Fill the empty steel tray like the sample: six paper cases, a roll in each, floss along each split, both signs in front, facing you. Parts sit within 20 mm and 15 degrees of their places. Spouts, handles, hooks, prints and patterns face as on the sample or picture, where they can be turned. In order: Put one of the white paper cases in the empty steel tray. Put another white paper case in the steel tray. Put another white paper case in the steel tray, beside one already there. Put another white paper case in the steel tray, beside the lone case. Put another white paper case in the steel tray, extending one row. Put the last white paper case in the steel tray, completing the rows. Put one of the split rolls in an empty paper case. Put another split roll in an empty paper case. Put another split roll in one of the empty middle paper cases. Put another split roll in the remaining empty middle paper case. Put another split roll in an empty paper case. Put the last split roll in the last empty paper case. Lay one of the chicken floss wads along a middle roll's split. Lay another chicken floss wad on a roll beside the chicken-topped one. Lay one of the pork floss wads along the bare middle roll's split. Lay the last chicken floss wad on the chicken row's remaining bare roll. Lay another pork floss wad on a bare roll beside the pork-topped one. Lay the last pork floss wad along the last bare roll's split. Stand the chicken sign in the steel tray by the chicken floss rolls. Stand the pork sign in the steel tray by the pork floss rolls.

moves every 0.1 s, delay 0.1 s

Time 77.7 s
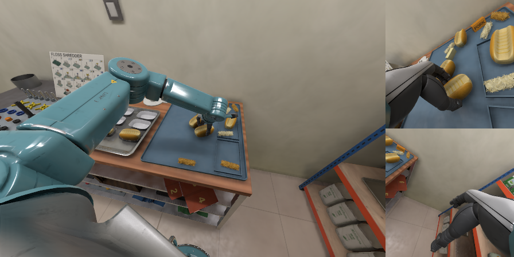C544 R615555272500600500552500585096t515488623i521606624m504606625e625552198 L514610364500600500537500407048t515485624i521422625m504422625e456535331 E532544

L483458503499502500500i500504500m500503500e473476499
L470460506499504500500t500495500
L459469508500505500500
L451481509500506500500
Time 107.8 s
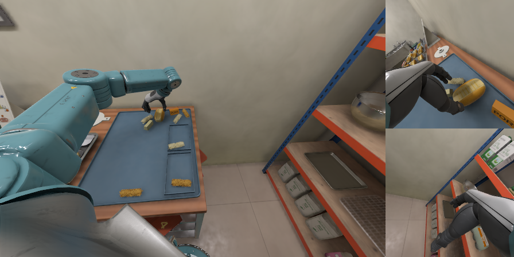C544 R615555272500600500552500585096t515488623i521606624m504606625e625552198 L451602390499598517600500503067t515494625i521412626m504412626e429542330 E532544

L500504510
L500510519
L500519518
L500526510t500498500i500501500m500503500
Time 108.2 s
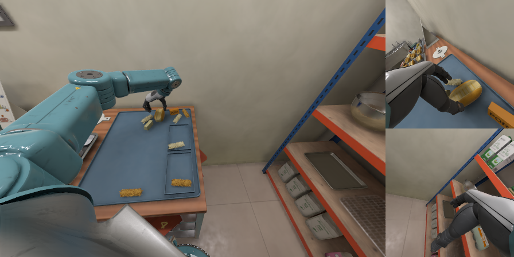C544 R615555272500600500552500585096t515488623i521606624m504606625e625552198 L451604394500599517600500503067t515494625i521412626m504412626e432543330 E532544

L500525504t500496500i500503500m500505500
L500520501m500505500
L500511501t500496500i500503500m500505500
L500504500t500496500i500503500m500505500
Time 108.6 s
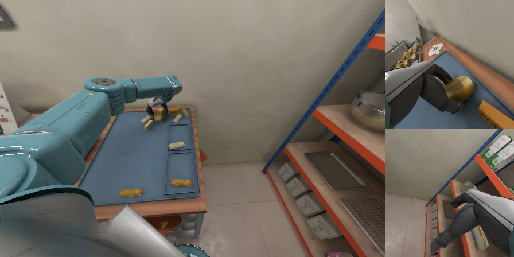C544 R615555272500600500552500585096t515488623i521606624m504606625e625552198 L451613396500599517600500503060t515491625i521415626m504417626e437548331 E532544

Li500503500m500505500
Lt500496500i500504500m500506500
Lt500496500i500504500m500506500
Lt500501500i500505500m500500499
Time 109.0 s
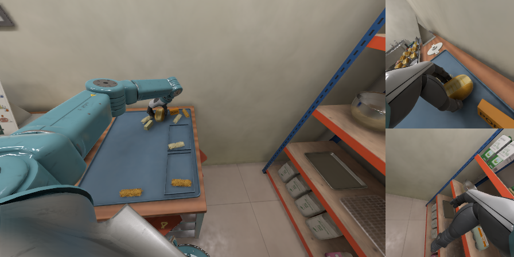C544 R615555272500600500552500585096t515488623i521606624m504606625e625552198 L451614396499598517600500503053t515488625i521418626m504422626e437549331 E532544

Li500506500
Li500506500
L500500501t500498499i500501499m500501500
Lt500492499i500502499m500502500
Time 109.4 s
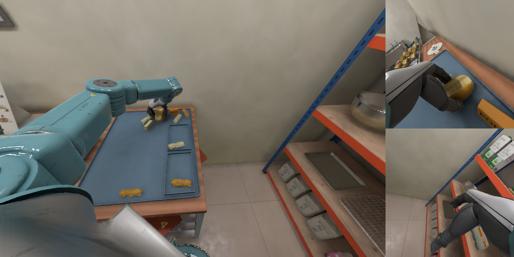C544 R615555272500600500552500585096t515488623i521606624m504606625e625552198 L451614396500598517600500503051t515489625i521424626m504422625e437549331 E532544

hold
L500499500i500504500m500502500
hold
hold
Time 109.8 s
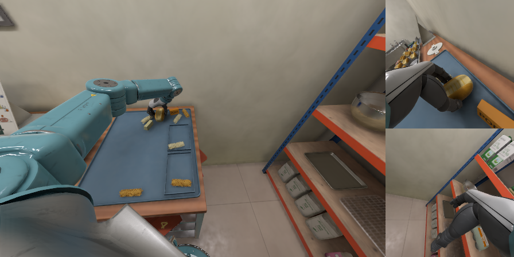C544 R615555272500600500552500585096t515488623i521606624m504606625e625552198 L451614397499598517600500503048t515486624i521423625m504423625e437549331 E532544

L499485500
L497469499500501500500
L488459493500506500500t501494500i500505499m500503499e470475496
L479458487500512500500
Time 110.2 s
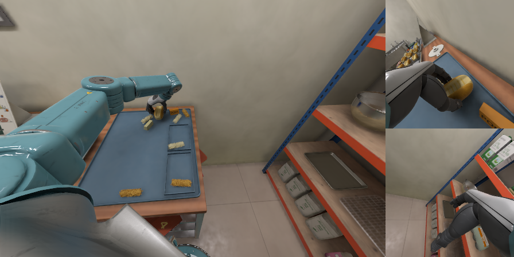C544 R615555272500600500552500585096t515488623i521606624m504606625e625552198 L450608397500598518600500502047t515486624i521424626m504424625e435546331 E532544

L470466483500516500500
L465476481499518500500
L463487480499519500500
L463493480500519500500
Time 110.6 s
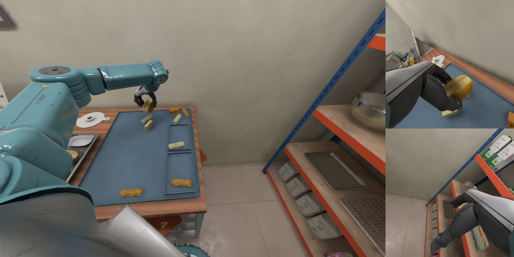C544 R615555272500600500552500585096t515488623i521606624m504606625e625552198 L439594390503598517598500481045t515486624i521425625m504425625e413538324 E532544

L464498480500519500500
L464499480500519500500
L464500480499519499500
L464500480499519499500
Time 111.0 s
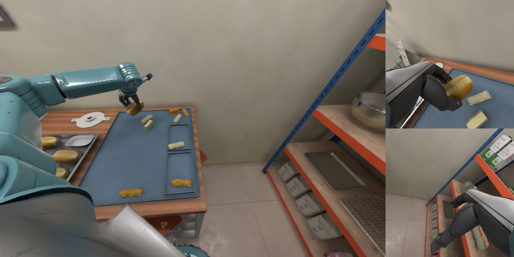C544 R615555272500600500552500585096t515488623i521606624m504606625e625552198 L424592382508598516589500454045t515485624i521426625m504425624e393539309 E532544

L463500480500519500500
L463500480500519500500
L463500480500519500500e477509451
L464500480500519500500e482510452
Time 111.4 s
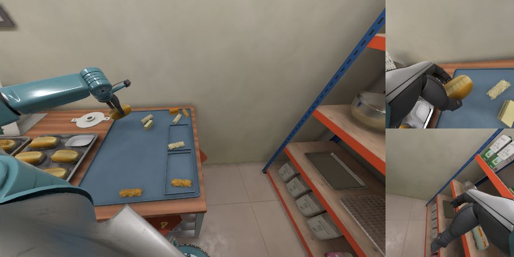C544 R615555272500600500552500585096t515488623i521606624m504606625e625552198 L408592373512598513573500432044t515485624i521426625m504426624e379541289 E532544

L464500480500520500500e487509455
L464500480500520500500
L463501480499519500500
L463501480499519500500
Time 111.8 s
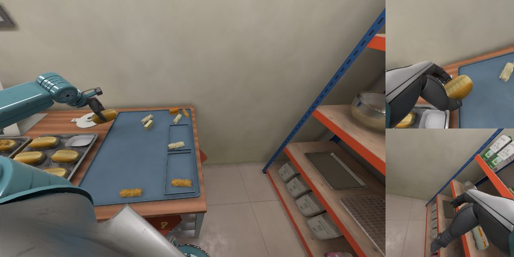C544 R615555272500600500552500585096t515488623i521606624m504606625e625552198 L393592364515598509551500414044t515485624i521426625m504426624e373545269 E532544

L463503480500520500500e498504472
L464506480500520500500e500509477
L464511480500519500500
L465515481500519501500
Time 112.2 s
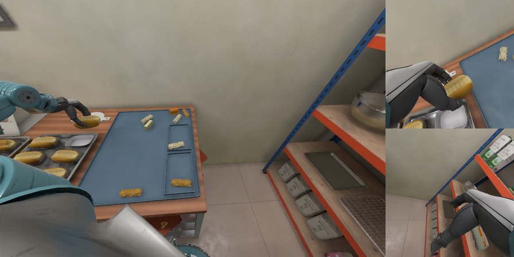C544 R615555272500600500552500585096t515488623i521606624m504606625e625552198 L378593355518598504525499403044t515485624i521426625m504426624e372546258 E532544

L467517482500518501500
L473517484500516500500
L484511491500509500500
hold
